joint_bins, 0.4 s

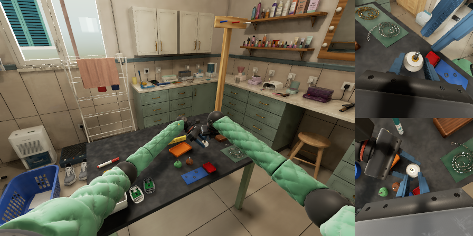R joints 68 2 -67 69 48 -74 -155, 947 248 173, 39 27 -88, 57 -82 0, 22. L joints 50 28 -30 59 -85 89 -80, 967 267 108, -1 -82 -57, -100 2 0, 48. Torso joints 674. Camera 149 47 723, 79 41 -46, 46 -89 0

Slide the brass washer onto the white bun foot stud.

127 143 130 162 130 112 141 52 121 142 133 129 134 126 125 90 128
